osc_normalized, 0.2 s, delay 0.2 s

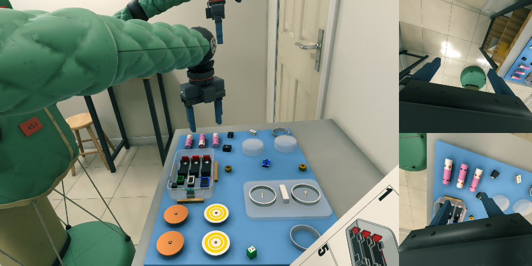R 698 -79 96, -1 0 -100, 89 45 -1, 70. L 763 340 258, 0 0 -100, 0 -100 0, 110. Base. Camera 737 -693 402, -9 87 -48, 99 4 -11

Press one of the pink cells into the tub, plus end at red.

[0.021, 0.037, -0.049, 0.002, 0.001, -0.183, 0.45, -0.003, -0.003, 0.004, 0.000, 0.000, 0.000, -1.00, 0.000, 0.000, 0.000]
